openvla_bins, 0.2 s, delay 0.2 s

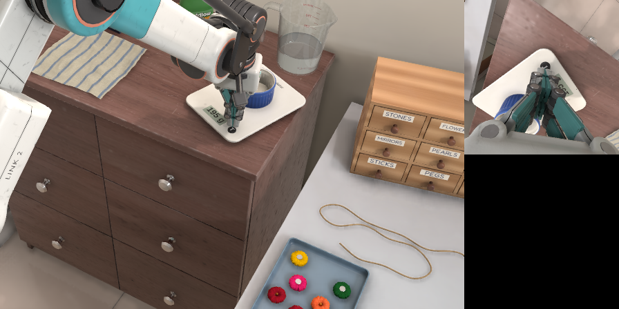R 6 -85 1267, -3 57 82, -98 -17 8, 0. Camera 1784, 6 -68 -74

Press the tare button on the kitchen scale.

128 130 130 128 128 128 0
